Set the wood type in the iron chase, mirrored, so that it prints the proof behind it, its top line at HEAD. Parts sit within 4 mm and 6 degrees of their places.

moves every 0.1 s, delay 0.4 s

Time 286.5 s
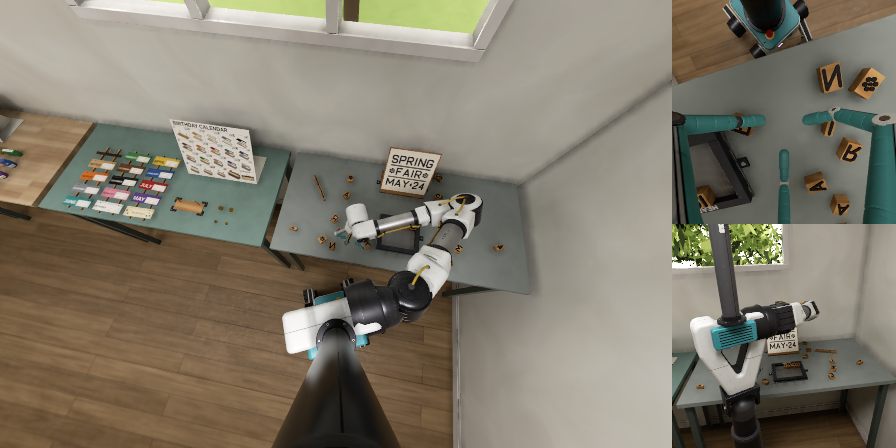C569 R513769331500600500431500572058t500465679i530518680m470518680e599675330

R484506493500482500500
R490504495500490500500
R496501497500495500500
R498500498
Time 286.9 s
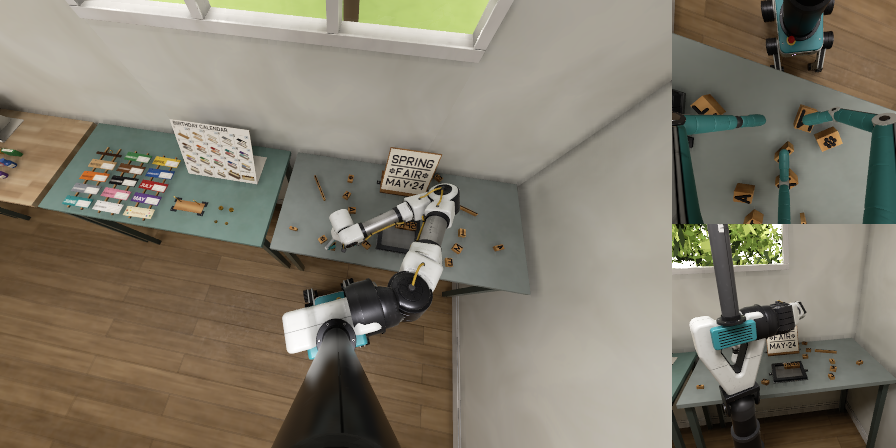C569 R500771325500600500404500528058t500465679i530518680m470518680e587676338

hold
hold
hold
hold
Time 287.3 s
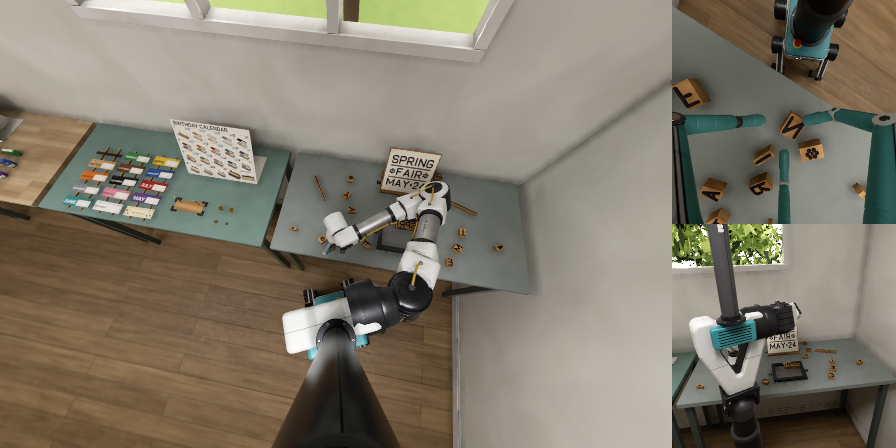C569 R497772324500600500401500515058t500465679i530518680m470518680e584677339

hold
R499508499
R499517499500501500500
R499523499
R499521499
R499515499
R499510499t500503492i497498492m503498492
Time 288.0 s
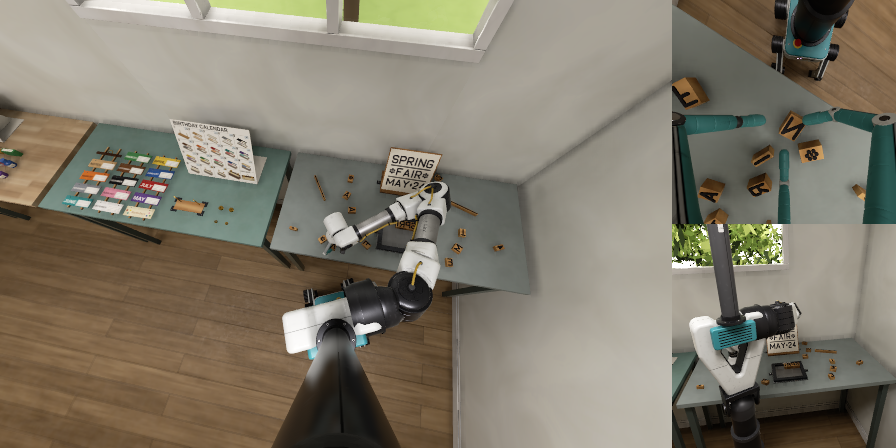C569 R497775324500600500401500515058t500465679i530518680m470518680e584679339

R499505499t500509488i493495487m507495487
Rt500502499i499499499m501499499
Rt500502500i497498500m503498500
R499500499t500502501i496498501m504498501
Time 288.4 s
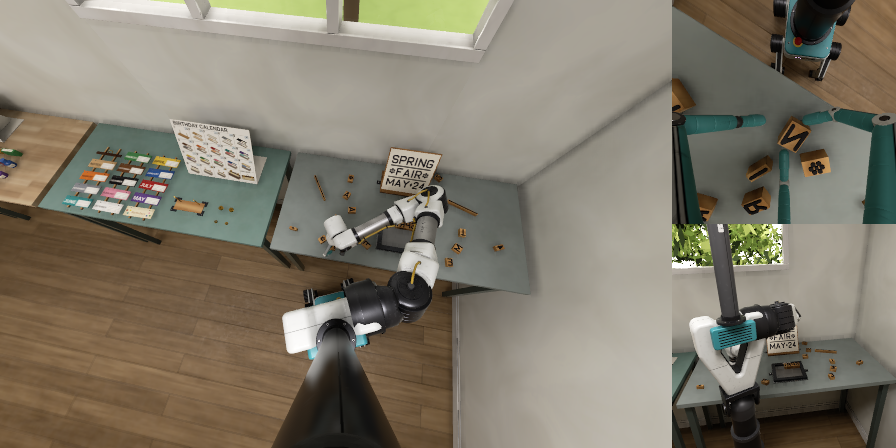C569 R497781324500600500401500516055t500466677i529517678m471517678e583682338

Rt500504497i494497497m506497497
hold
hold
hold
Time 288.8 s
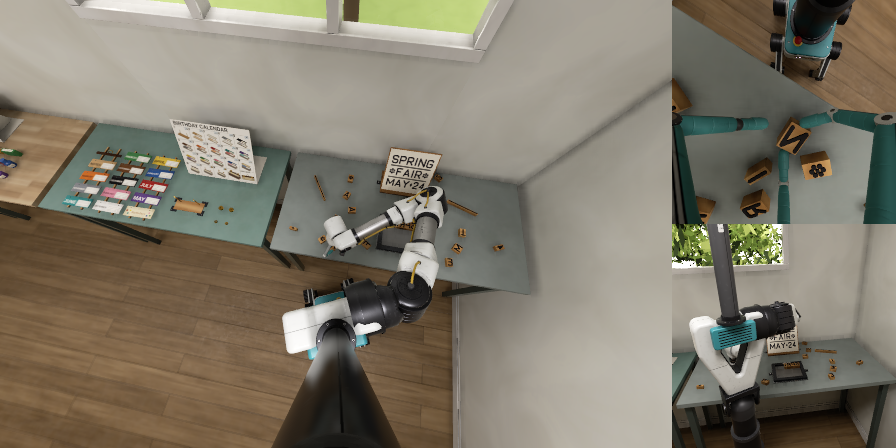C569 R497782324500600500401500516045t500472672i526514673m474514673e583683338

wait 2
R500496498
R500492498
R500484499e505488502
R500478499500501500500
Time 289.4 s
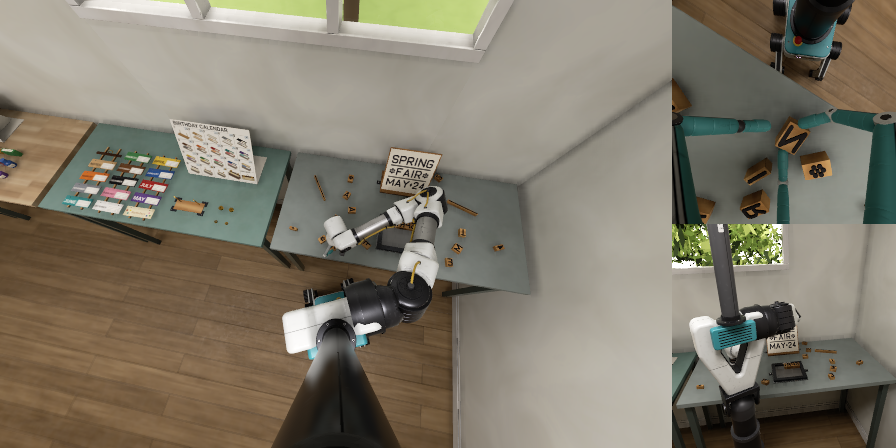C569 R497782324500600500401500516043t500474671i525513673m475513673e583683338

R503473501500506500500
R509473503500512500500
R517478507500522500500
R525485510500532500500
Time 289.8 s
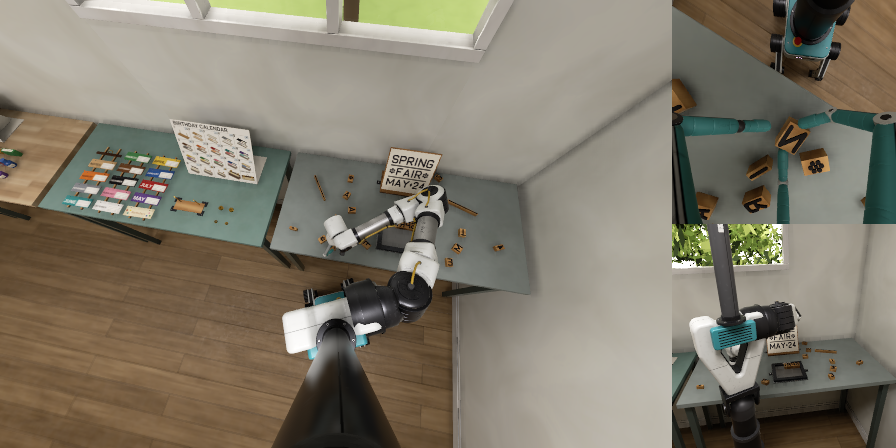C569 R497778324500600500401500516043t500474671i525513673m475513673e583680338

R533492514500542500500
R539496516500549500500e543493472
R542498517500553500500e542491470
R543499517500554500500
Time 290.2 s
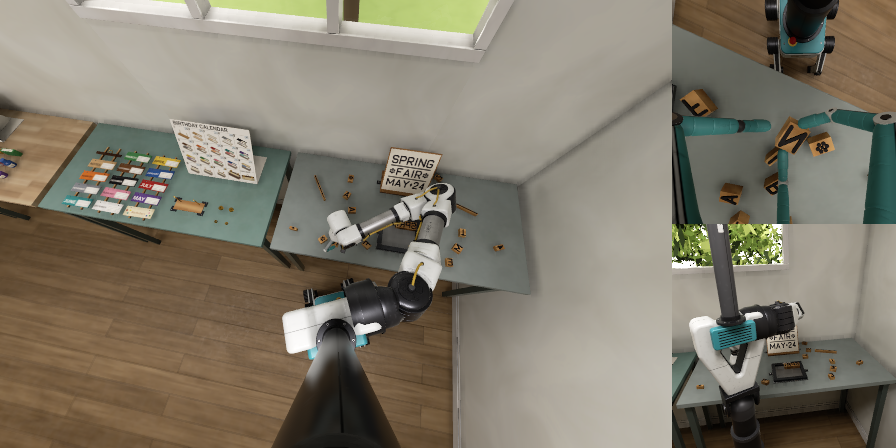C569 R502770327499600500408499539043t500474671i525513673m475513673e591676336

R542499518501555500500
R542499518501555499500
R542499518501555499500
R543499518500554499500
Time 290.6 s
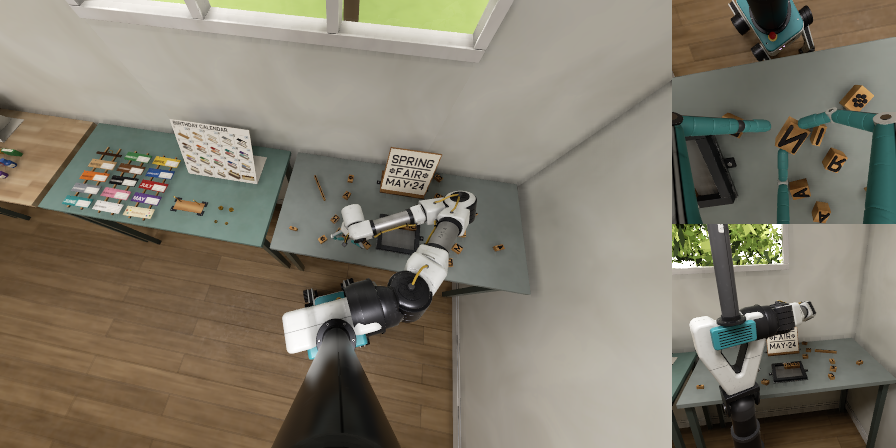C569 R517769333499600500449499586043t500474671i525513673m475513673e605674326

R543499518500554500500e526488470
R543499518501554500500e523486472
R542499519501555499500e520487475
R542498519501555499500e518487476
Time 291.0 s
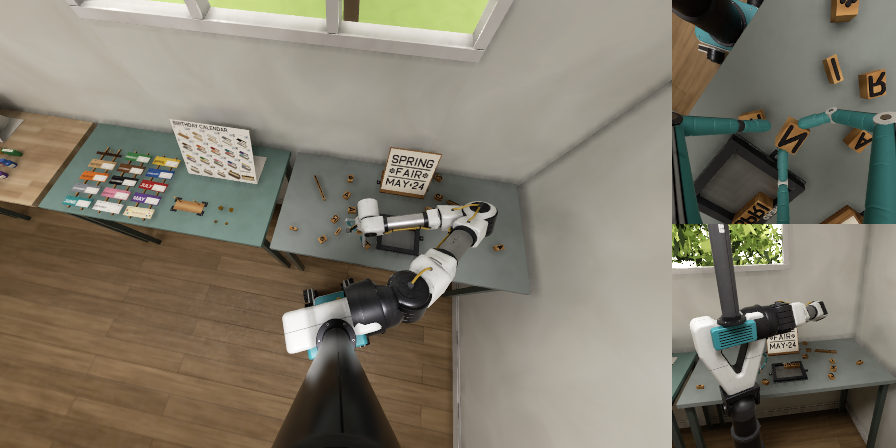C569 R532770340500600501515499599043t500474671i525513673m475513673e616672315

R542498518500555499500
R542499518501554500500
R539503516500550499500
R535507514500544499500
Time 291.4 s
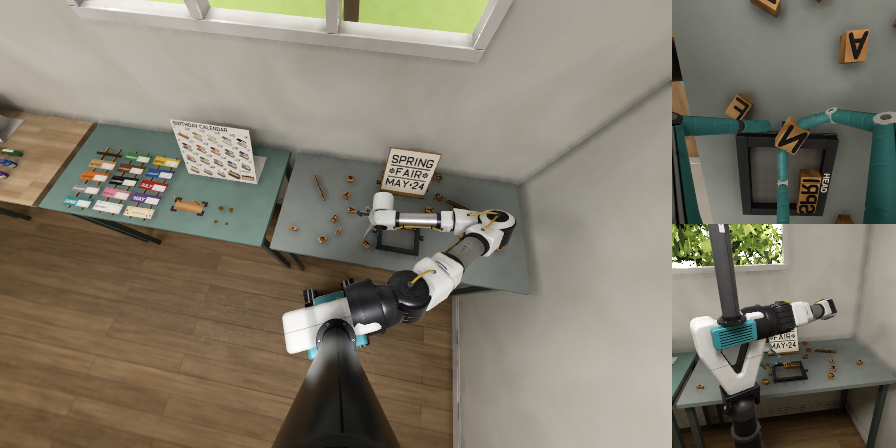C569 R547770347501600501574499568043t500474671i525513673m475513673e623667306

R527510511500536499500
R520509509501527500500
R513506505501518500500
R508503502501511500500
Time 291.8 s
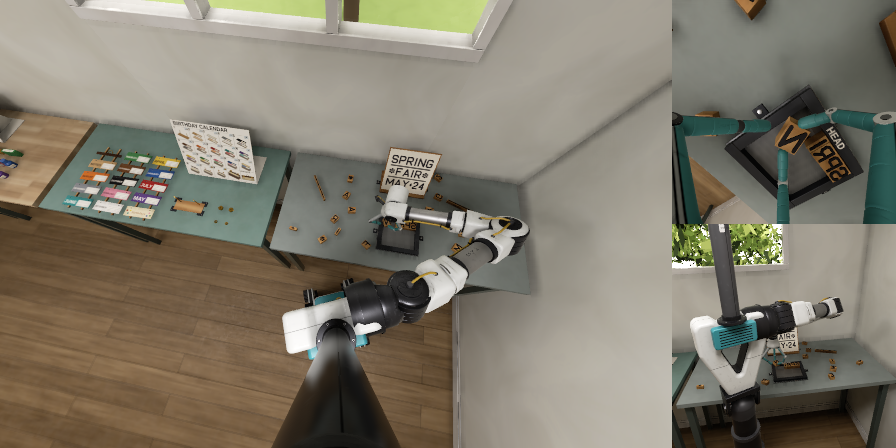C569 R562771354502600500599498512043t500474671i525513673m475513673e627665300

R503501500
hold
hold
hold
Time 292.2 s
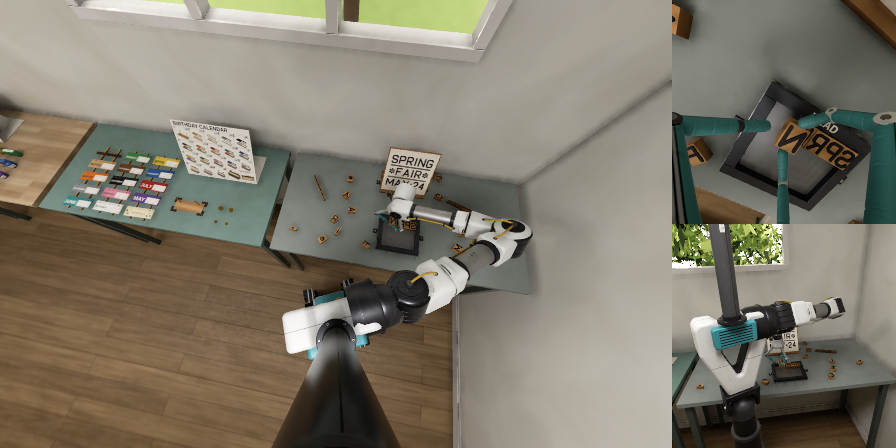C569 R568774356501600500599498484043t500474671i525513673m475513673e628665298

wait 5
R500501500500500499500
R500504500
R500509500
R499512499
R500513498
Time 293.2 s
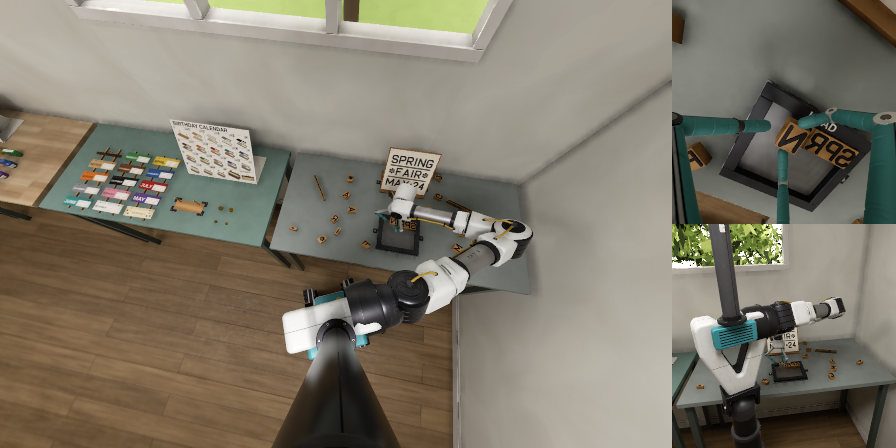C569 R568774356502600500599498483043t500474671i525513673m475513673e627665298

R501511498500499500500
R502507498
R501504499
hold
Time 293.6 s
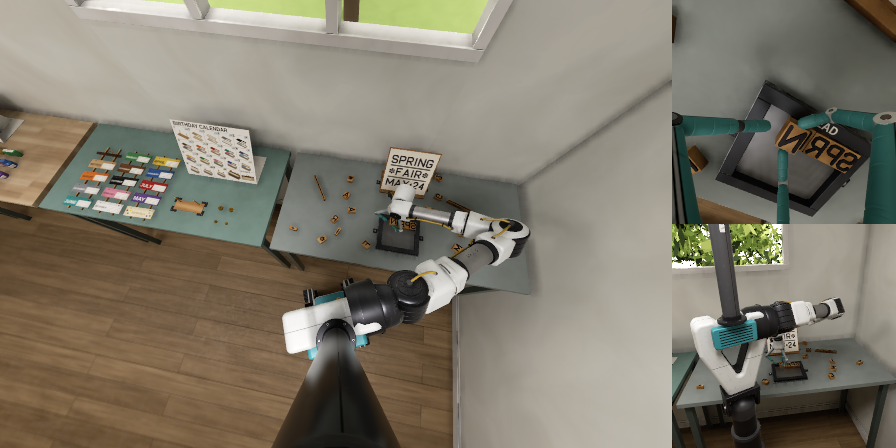C569 R568778357502600500599498483043t500474671i525513673m475513673e627666300

hold
hold
hold
hold
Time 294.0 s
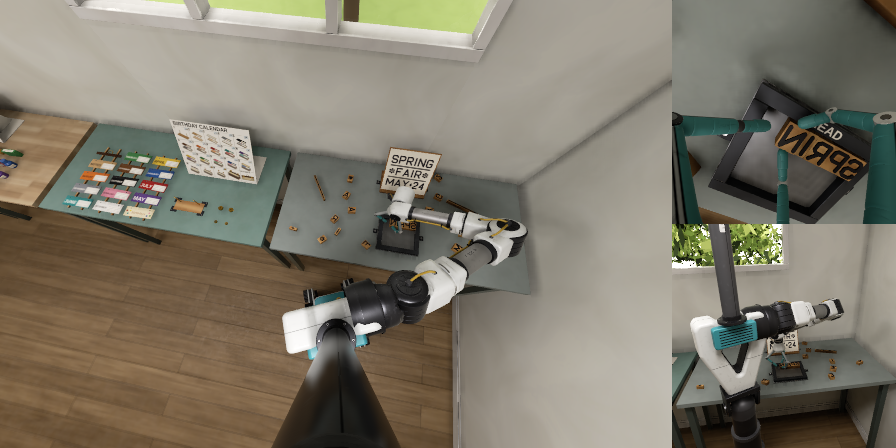C569 R569781357502600500599498484043t500474671i525513672m475512672e626667300

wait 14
R500498498i496500499m504500499
R500497498t500498501i498501500m502501500
R499495498t500495503i502503501m499503501
R499492499t500494503i503504501m497504501
R499486499i503504501m497504501
R500480499t500496506i503503506m496503506
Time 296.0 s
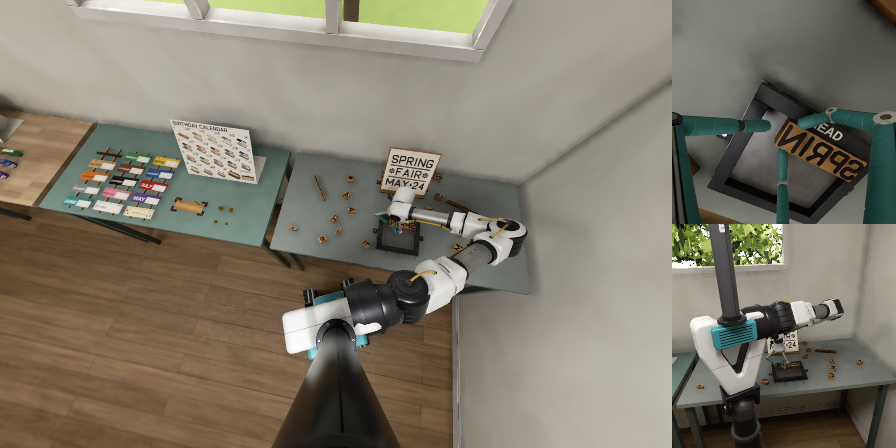C569 R569781356502600500599498484043t500473671i525513672m474512673e627667300

R503475499500495500500i502501506
R508473499500488500500m499500504
R516479499499477500500
R523488499499467500500
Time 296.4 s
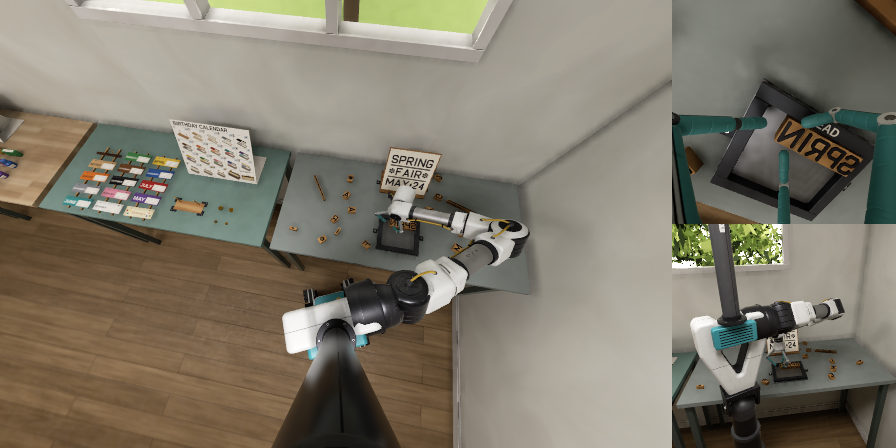C569 R569777356502600500599498484055t500467676i529517675m471517675e627666299

R530495500499457500500
R536498502499450500500
R539499503499446500500
R539499504499444500500
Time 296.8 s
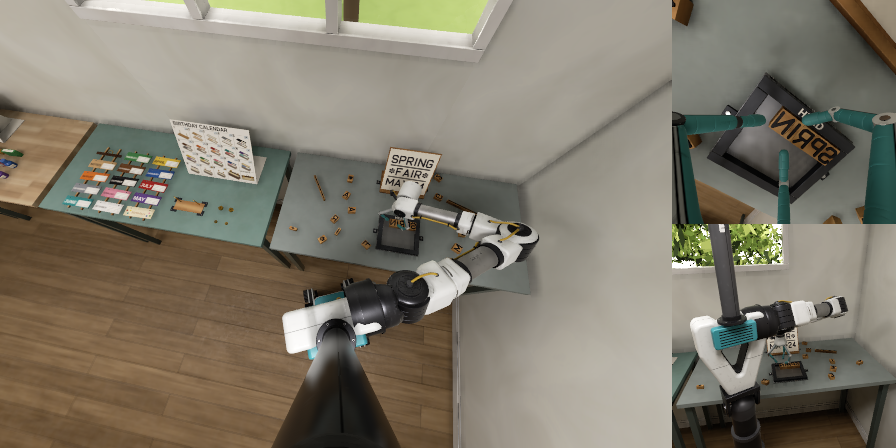C569 R574770357502600500600498508057t500465679i530517679m469517679e630662294

R539499506500444499500
R539499508500444499500
R538498511500444499500
R537498513499444499500
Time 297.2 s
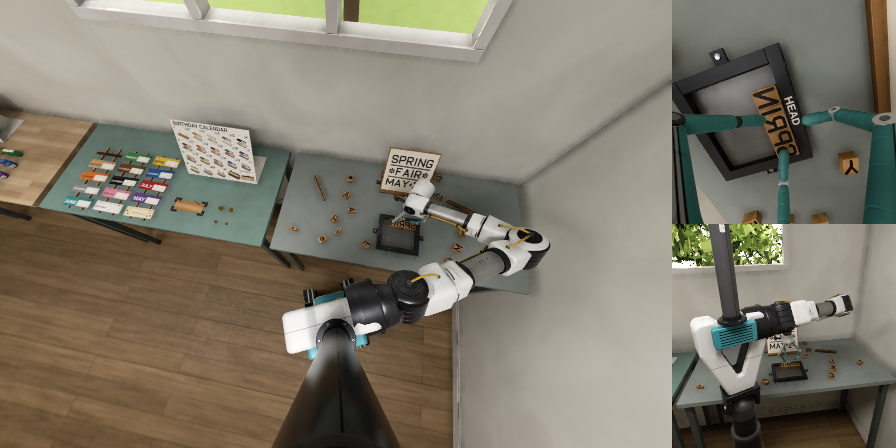C569 R587770358502600500575499566057t500465679i530517679m469517679e632659288

R536498514499443499500
R535499515500443498500
R535498517501444498500
R534499519501444499500
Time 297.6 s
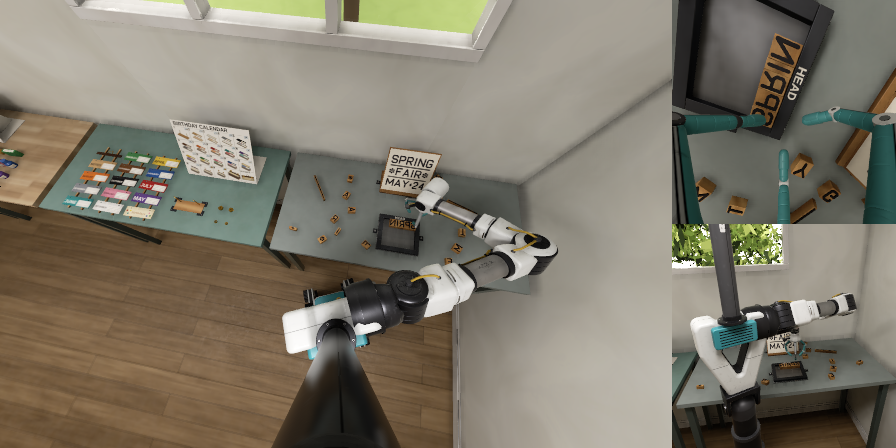C569 R601770362502600501516499599057t500465679i530517679m469517679e633657285

R533498522501444499500
R531498524501443499500
R530498525501443498500
R529498526501444498500e493507520
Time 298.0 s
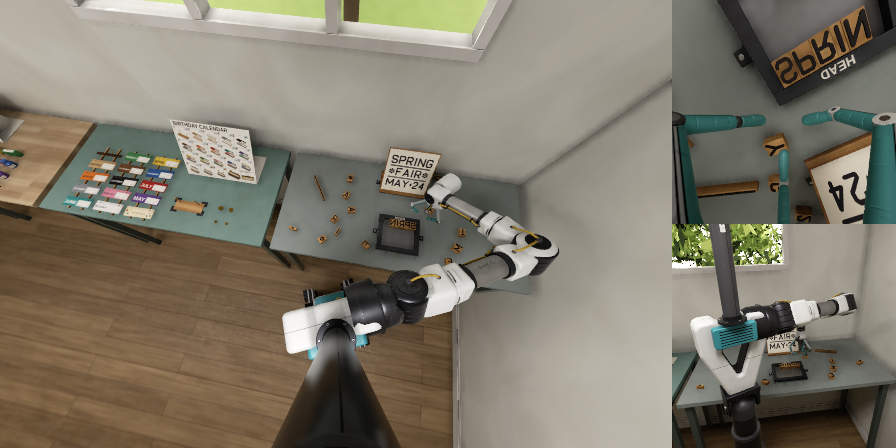C569 R614770369502600503449499586057t500465679i530517679m469517679e633657285

R527498527501444499500e491506523
R526498529502444499500
R524498531502443499500
R523498531502444499500
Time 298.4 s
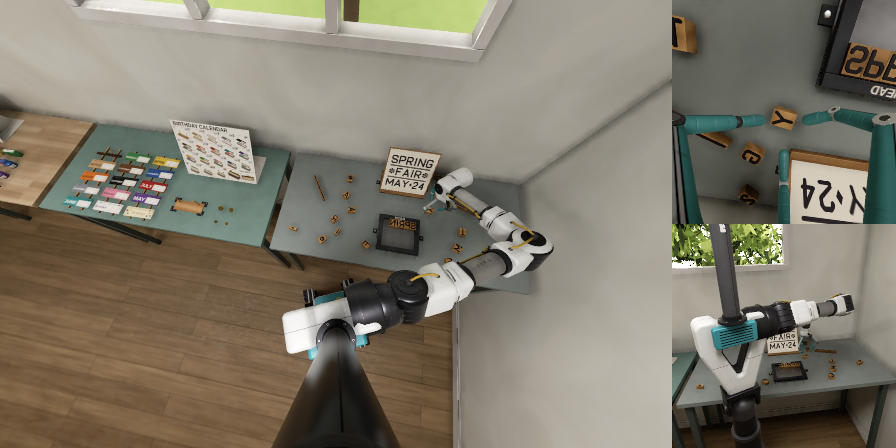C569 R625770378500600504406499533057t500465679i530517679m469517679e631659290

R520500529501449499500
R517502526501454500500
R512504520501463500500
R508505515501472500500
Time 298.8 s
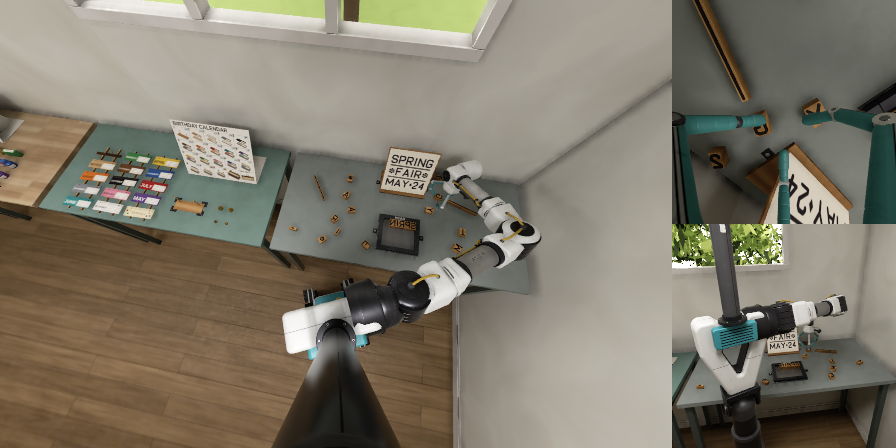C569 R634770389497600505406499465057t500465679i530517679m469517679e627662299

R505505509501481499500
R502503505501489499500
R501500501
hold
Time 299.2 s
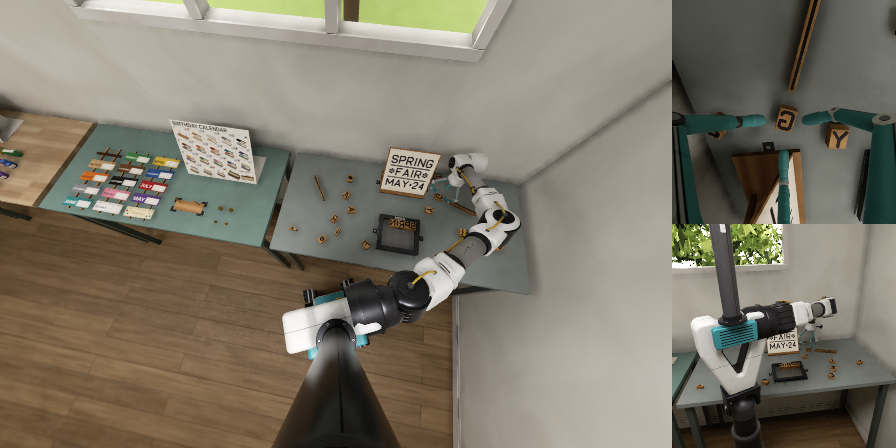C569 R639771397494600504433499425057t500465679i530517679m469517679e620667310

R499498498
hold
R498498498500499500500
hold
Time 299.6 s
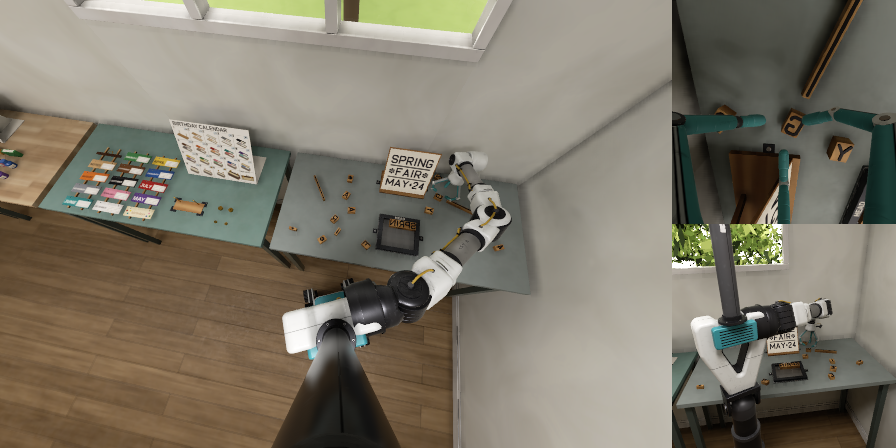C569 R640773399494600504441500419057t500465679i530517679m469517679e617668312

hold
R499498498
hold
hold
hold
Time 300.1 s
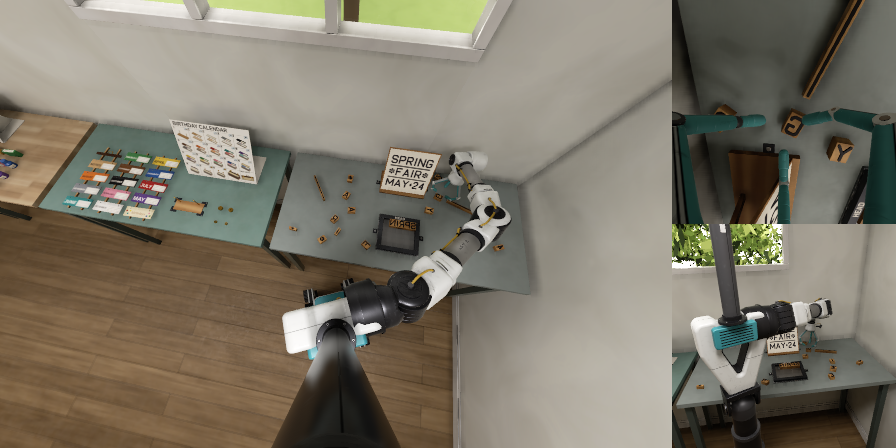C569 R640773399494600504442500419057t500465679i530517679m469517679e617668312

R499506497500503499500
R500515496501506499500e493508508
R500521496e490511512
R500519497
R499513498500501500500
R498508498t500503493i498499493m503499493
R498504498t500509488i493496488m508496488
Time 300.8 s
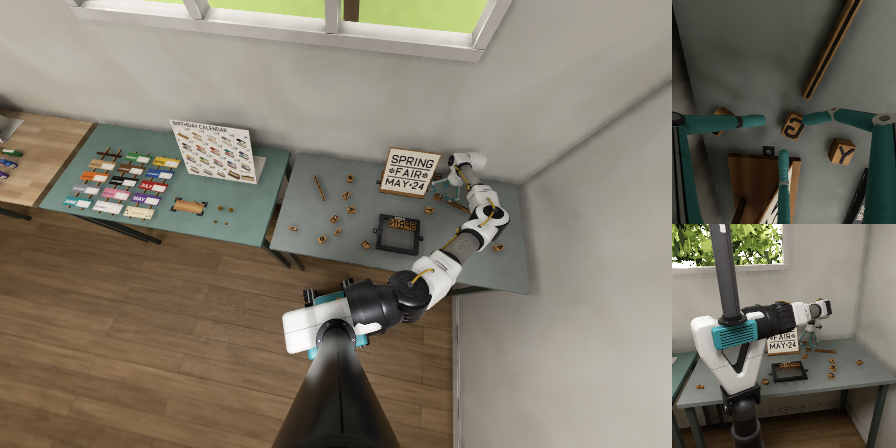C569 R641777399495600504438500421057t500465679i530517679m469517679e616669313

Rt500501499i498499499m502499499
Rt500502500i496498500m503498500
Rt500502500i495497500m505498500
Rt500504497i494497497m506497497
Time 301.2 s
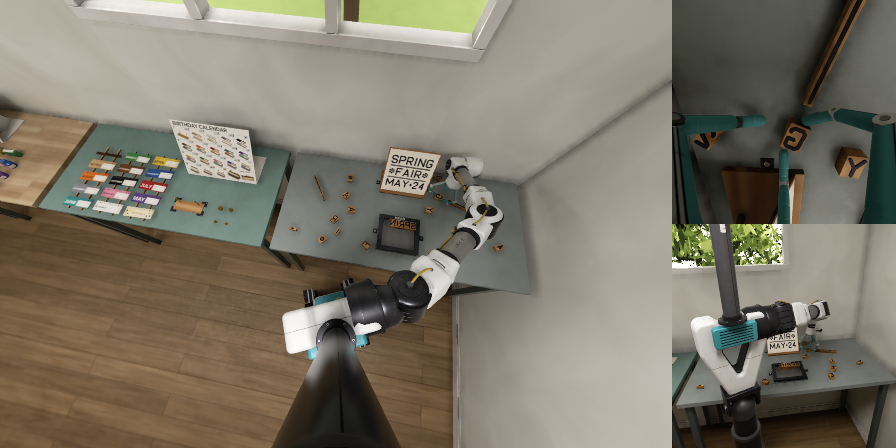C569 R641782399494600504437500422052t500468675i528516675m472516675e614672315

Rt500502499m505498498
hold
Ri495499498
hold
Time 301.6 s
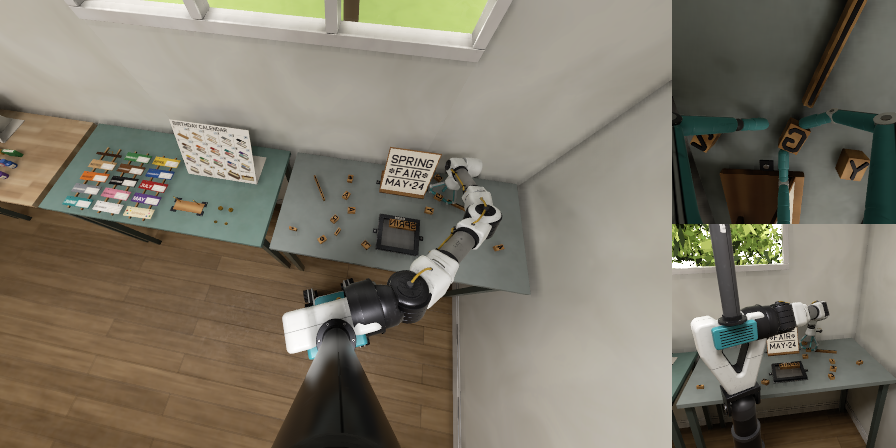C569 R641782399495600504437500422045t500472672i526513673m474514673e614672315

hold
R498497497
hold
R498497497
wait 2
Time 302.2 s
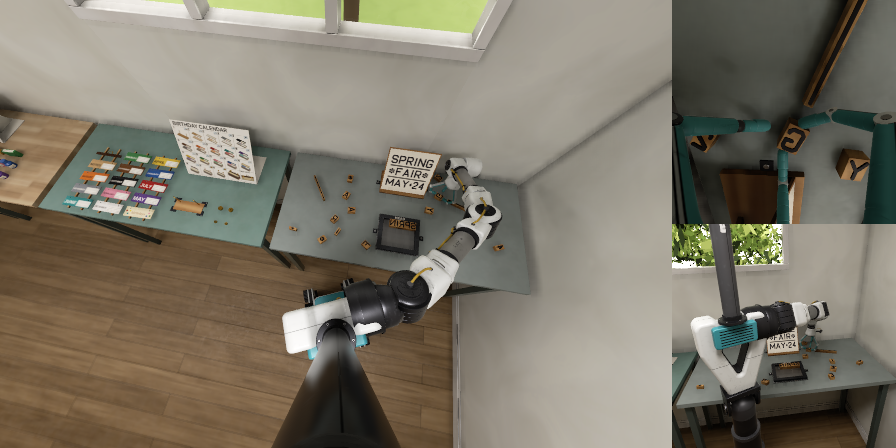C569 R641782399495600504437500422043t500473671i526513673m474513673e614672315

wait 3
R498494498
R498490498
R498483498
R498476497500501500500
R496471494500506500500
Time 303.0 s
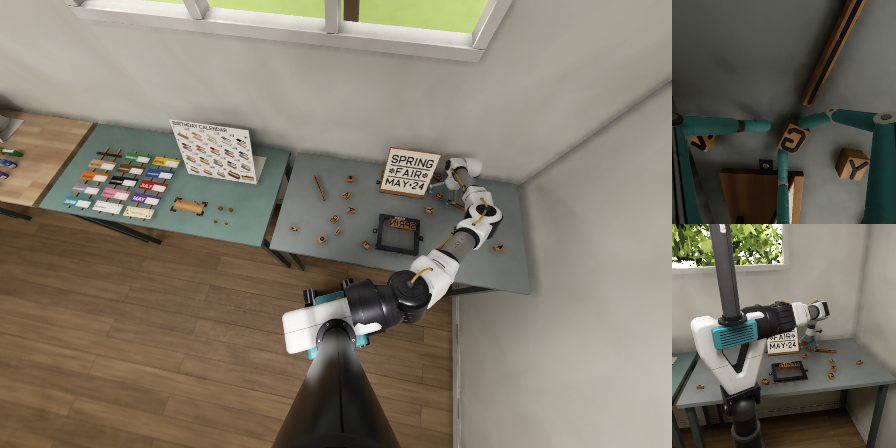C569 R641782399495600504437500422043t500473671i526513673m474513673e615672315

R493471489500512500500
R488477482500523500500
R484484477500533500500
R478491471500543500500
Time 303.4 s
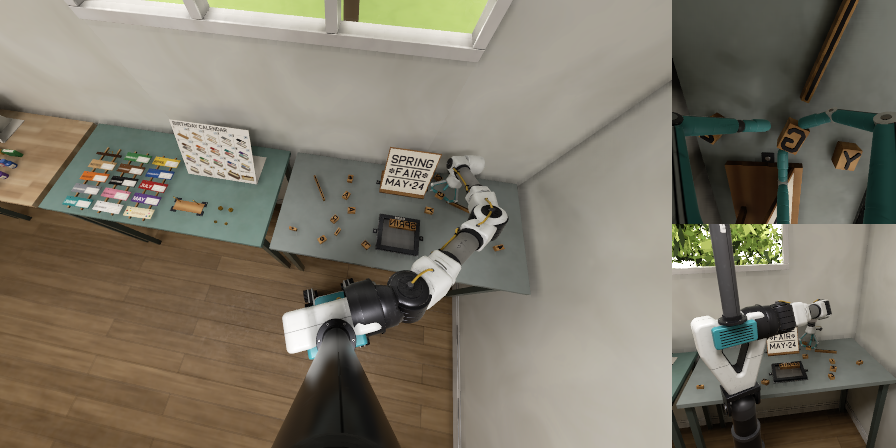C569 R641775398495600504436500424043t500473671i526513673m474513673e618668311

R473495467500550500500
R470498466500554501500
R468498467500556501500
R467499468500557501500
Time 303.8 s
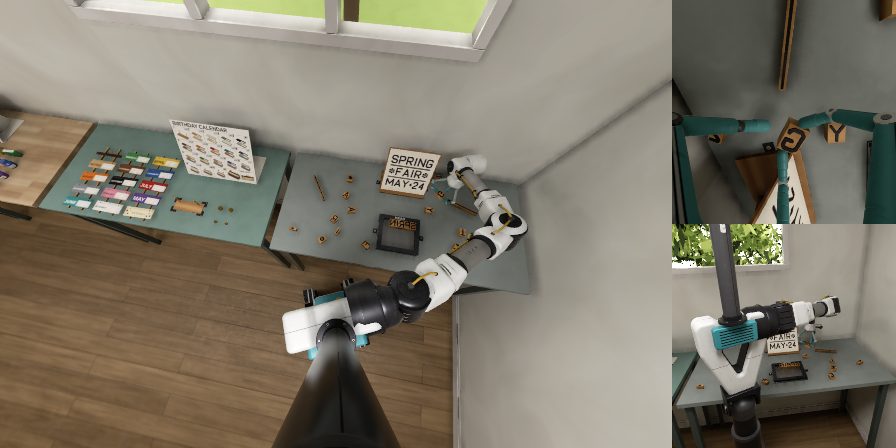C569 R636769392497600506413501452043t500473671i526513673m474513673e626663301

R466499469500557501500
R465498471500557501500
R463498473500557501500
R462498475500556501500
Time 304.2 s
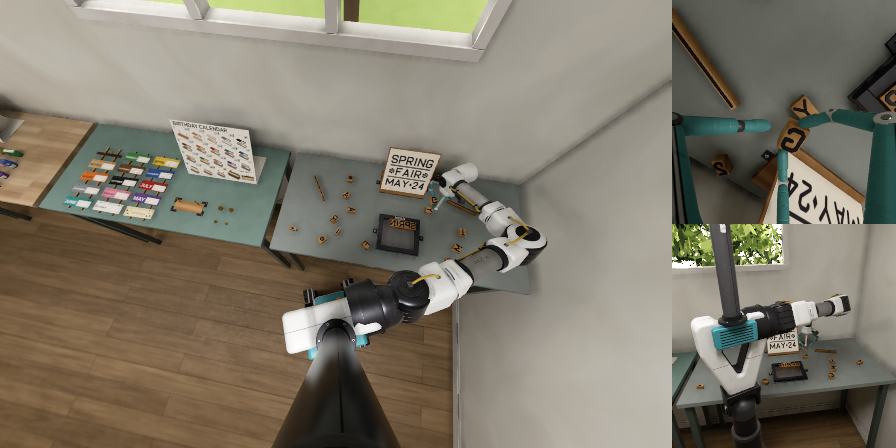C569 R625769380502600507401501517043t500473671i526513673m474513673e631659290

R461499476500556501500
R461499478500557500500
R460499480500557500500
R459499483500557500500
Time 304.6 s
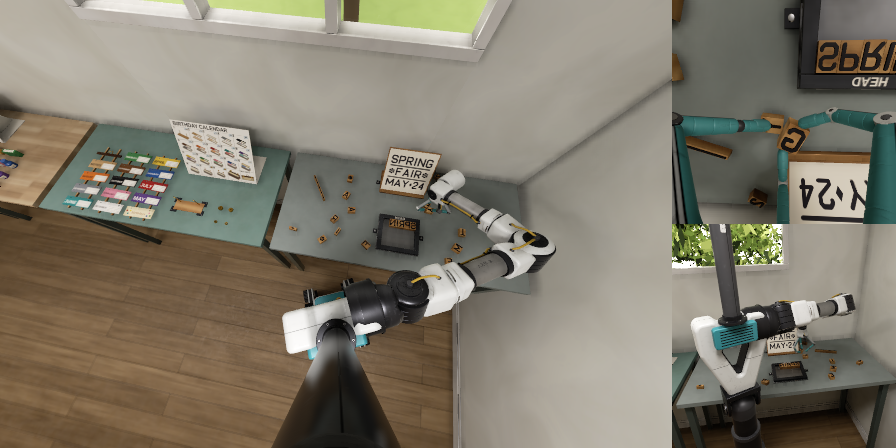C569 R613769371505600505435500576043t500473671i526513673m474513673e633658286

R458498485500556500500
R457499487500556501500
R457499488500557500500e494504516
R457499490500557500500
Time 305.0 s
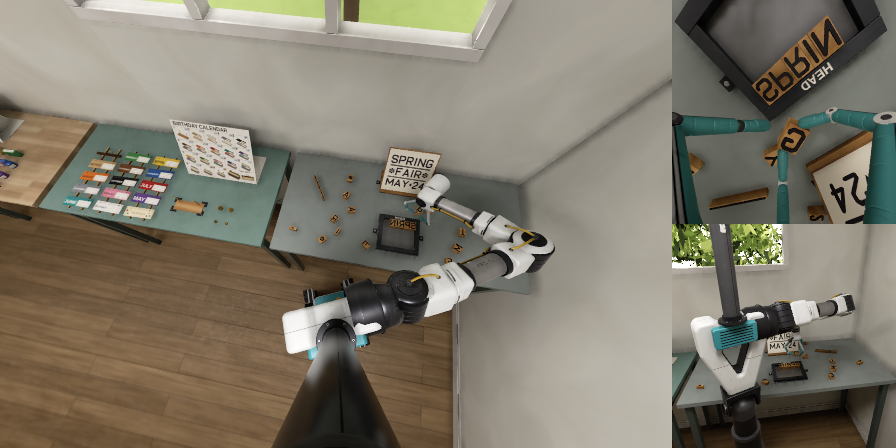C569 R600769364508600501500499600043t500473671i526513673m474513673e632659288

R457498492501557500500
R457499493500556500500
R458499495500556500500
R460503497500552500500e490507519
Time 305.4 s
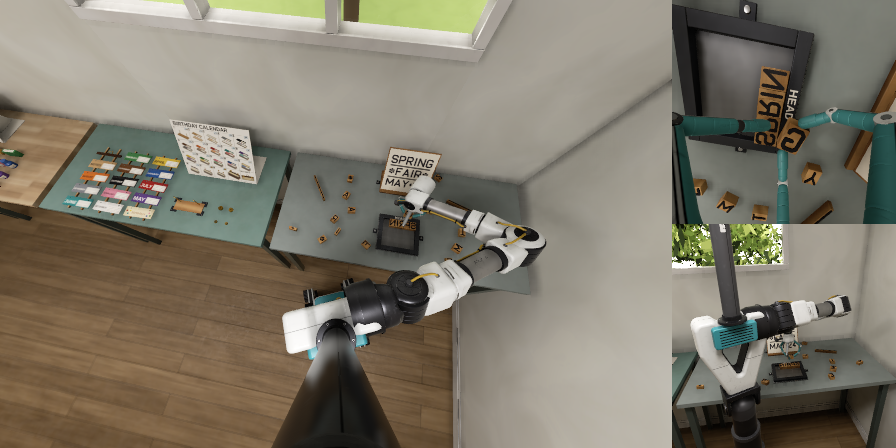C569 R584769359506600496564499577043t500473671i526513673m474513673e630661294

R464508498500546500500
R471510499500537500500
R478509499500528500500
R486507499500519500500
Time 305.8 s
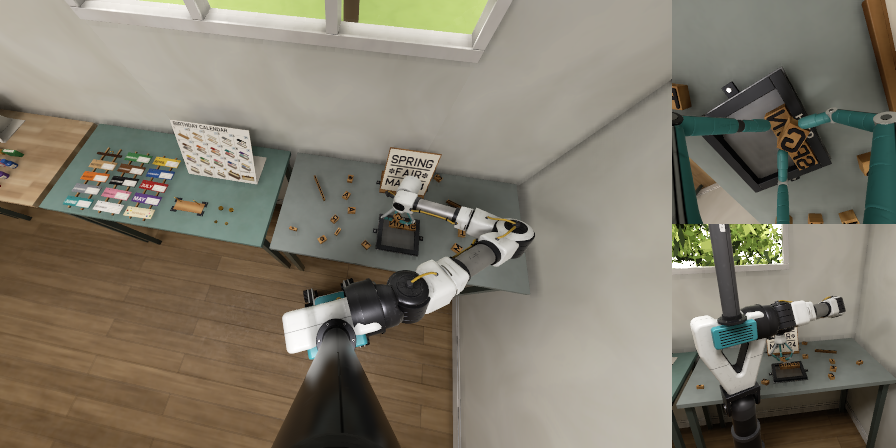C569 R570770357503600493598499519043t500473671i526513673m474513673e627664300

R491503499500511500500
R495501499501505500500
hold
hold
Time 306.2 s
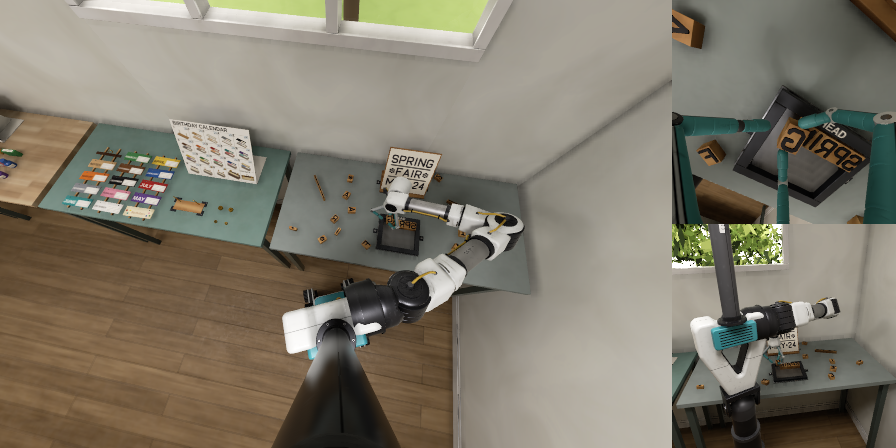C569 R561773357500600492598498481043t500473671i526513673m474513673e624666305

R500499499500500500500
hold
hold
R499498499
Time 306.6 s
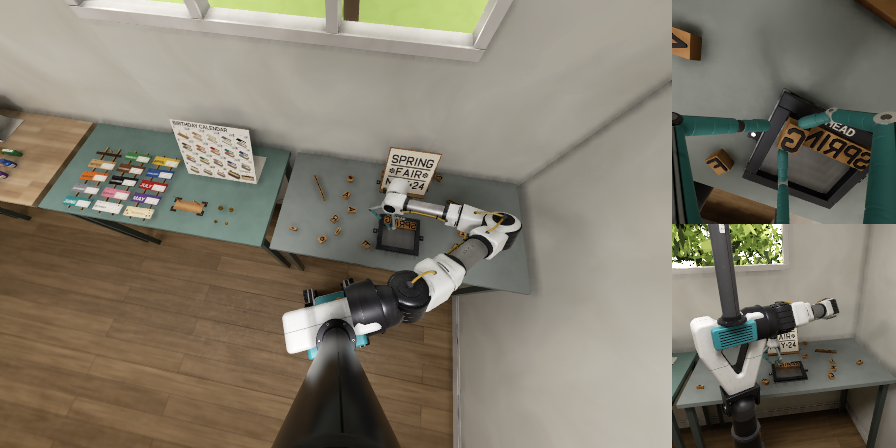C569 R560774357500600493597499476043t500473671i526513673m474513673e623667305

hold
hold
hold
hold
R500500499
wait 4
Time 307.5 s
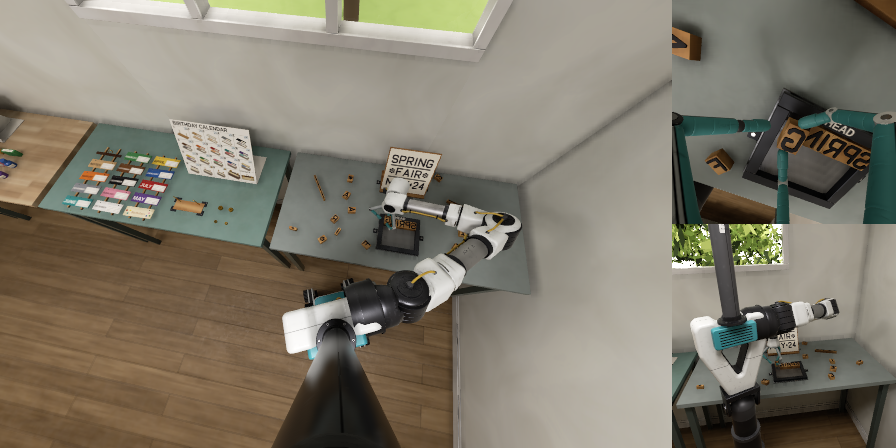C569 R560774357500600493597499476043t500473671i526513673m474513673e623667305

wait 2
R499500500500501500500
R499502500500502499500
R499505500
R499506499
R501504499501501500500
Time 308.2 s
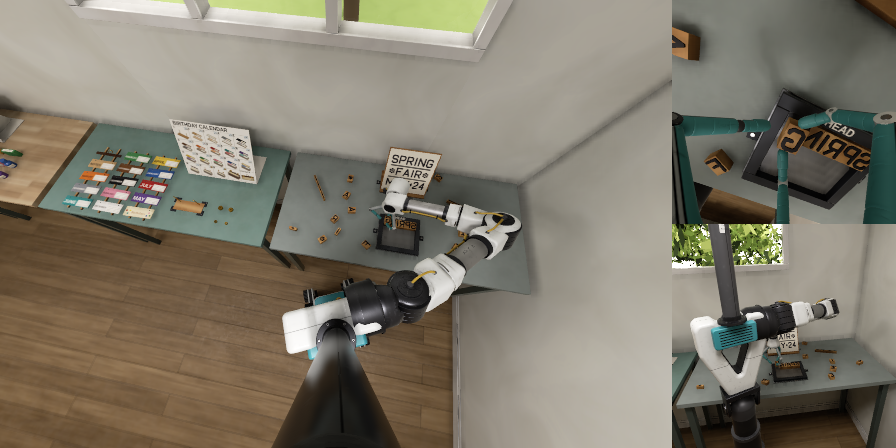C569 R560774358500600493597499476043t500473671i526513673m474513673e623667305

R502501498
R502500498
R500501498500500500500
R499503499
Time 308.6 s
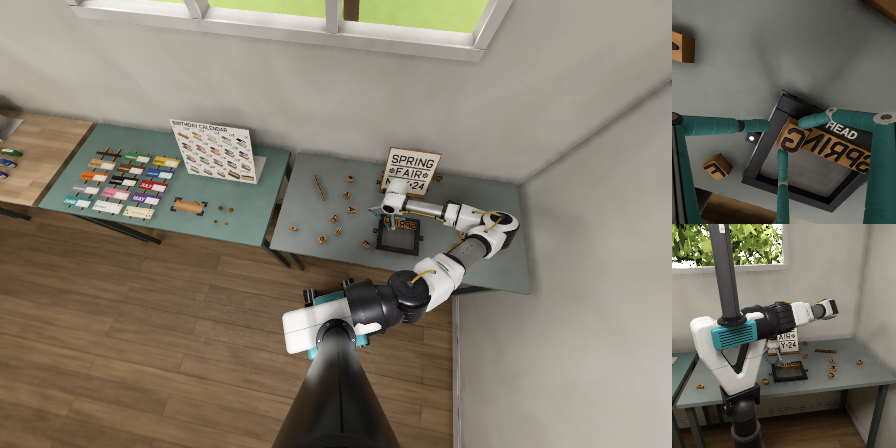C569 R560776358500600493597498475043t500473671i526513673m474513673e623668306

R499506499
R500507499
R500507499
R500504499
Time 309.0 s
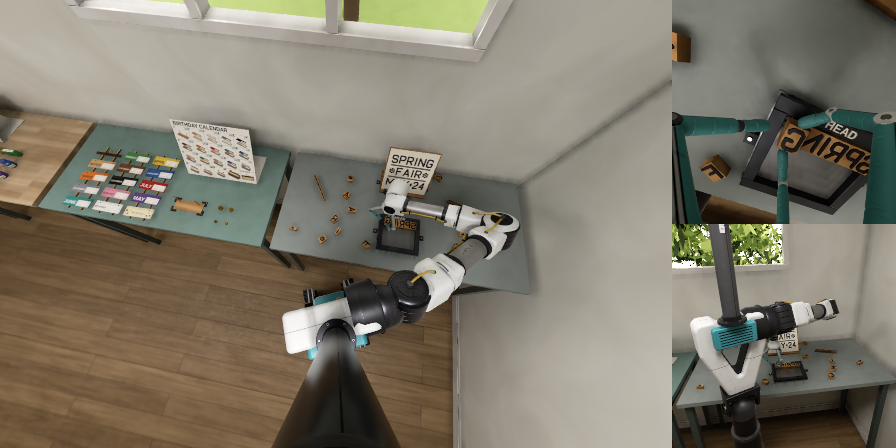C569 R561777358500600493597498474043t500473671i526513673m474513673e623668306

hold
hold
hold
hold
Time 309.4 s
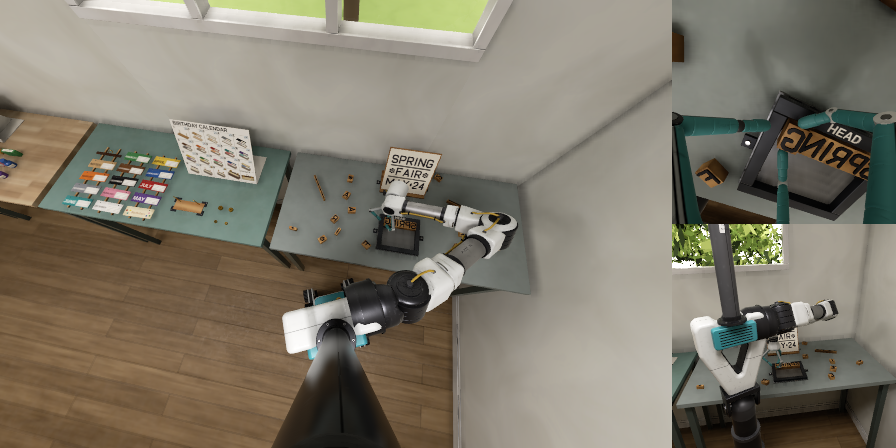C569 R561780358500600493597498474043t500473671i526513672m474513673e622669306

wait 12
R499498498t500498501i497501499m503501499
R499496498t500496502i501502501m499503501
R499492499t500494503i503504502m497504502
R500486499
R501479499t500501494i501502500m501500494
R506475500500497500500t500508493m507496493
R515474502500494500500t500501500i498499499m501500500
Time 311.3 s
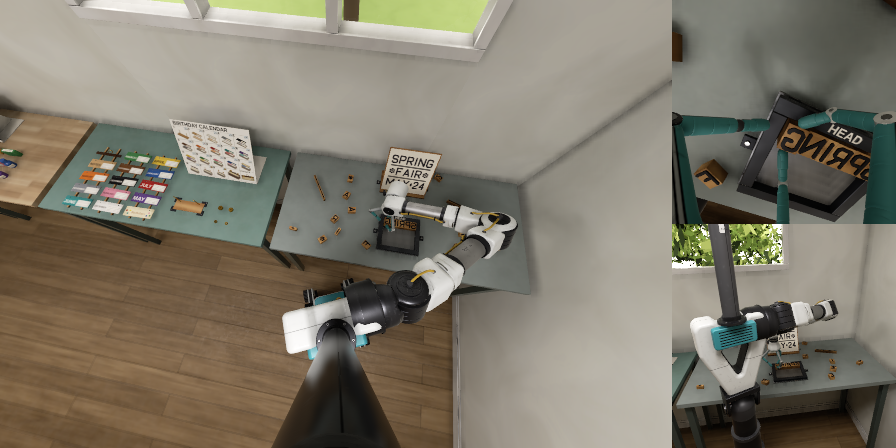C569 R561779358500600493597498474047t500470673i527514673m473514673e623669306

R528481505501489500500t500503498i493496492m504498497
R542490507501486500500t500505499i496497494m505497499
R555497510501481500500i494496497m505497498
R565499512501478500500i497498500m503498500
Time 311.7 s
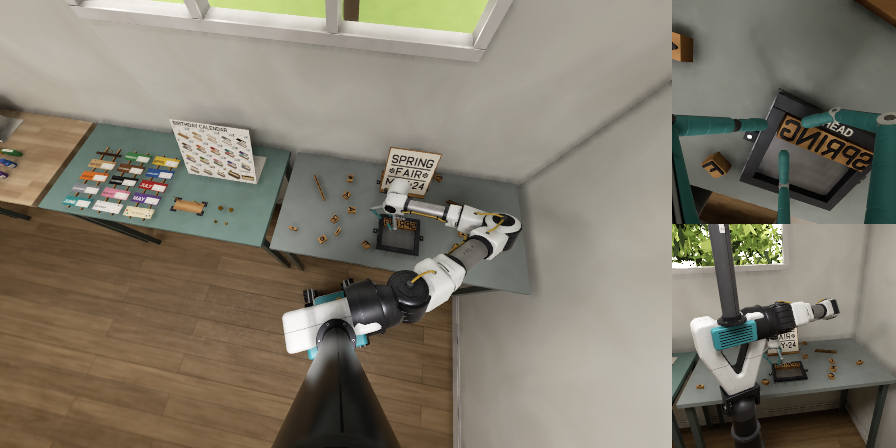C569 R563773358500600493597498476045t500473668i528517674m476514668e625666303

R569499513501476500500t500502499i497498499m502499499
R572498513501475500500t500505497i495497497m506497497
R572498513501475500500t500501500i499499500m500499500
R571498514502474500500t500499501i500500501m498501501
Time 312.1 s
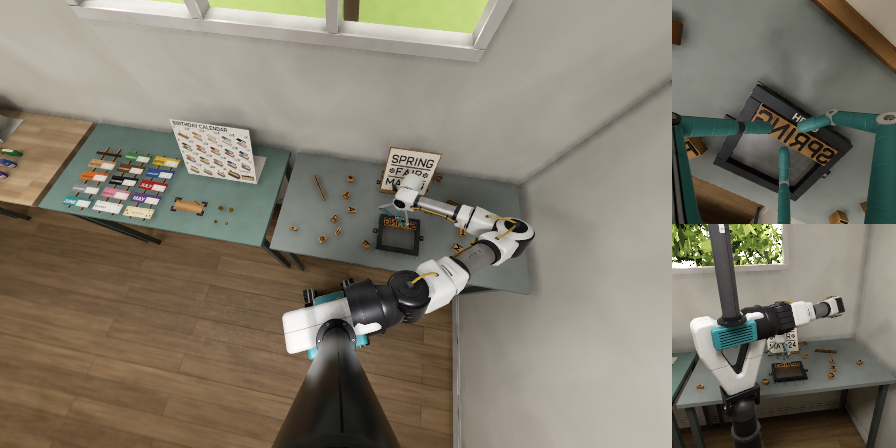C569 R578769362501600494600499495034t500477668i521512668m481511668e629662296

R571498513502474500500
R571498513502475501500
R572498513501475501500
R572498513501475500500
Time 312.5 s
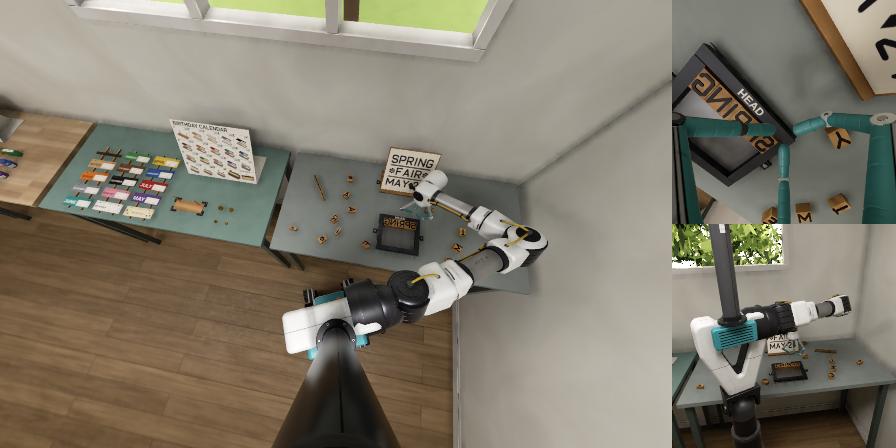C569 R604769367502600496597499525027t500480667i518510667m483509667e632659290

R571499513501474500500
R570499513502475500500e492507522
R565502512502477500500
R558505512502479500500
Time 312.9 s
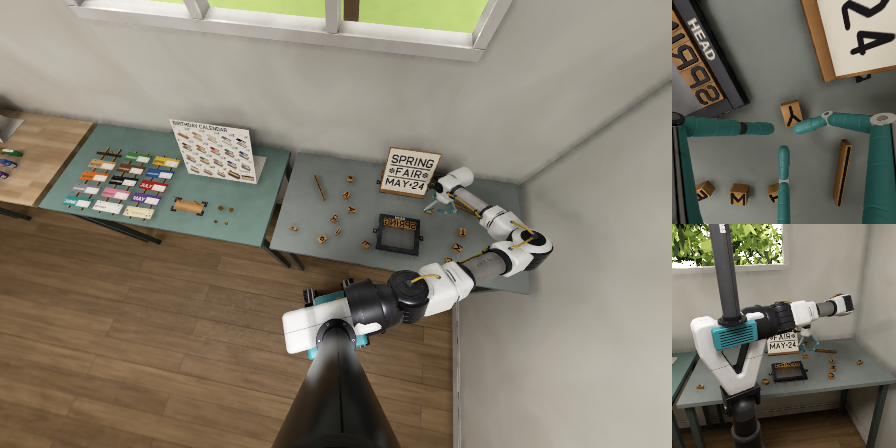C569 R630769373501600498585500553030t500479667i518510667m481511667e632659289

R546508508501483500500
R535508505500487500500
R522505502500491499500
R511502501
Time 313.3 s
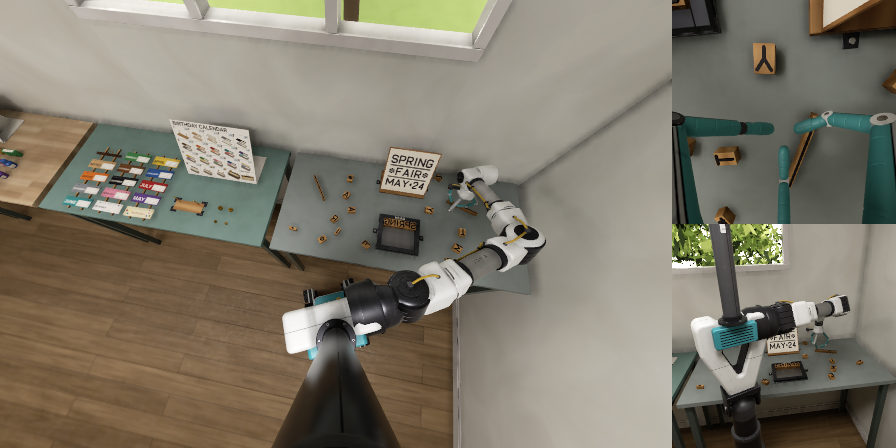C569 R654770378500600500565500576030t500479667i518510667m481511667e628662297

R504500499
hold
hold
hold
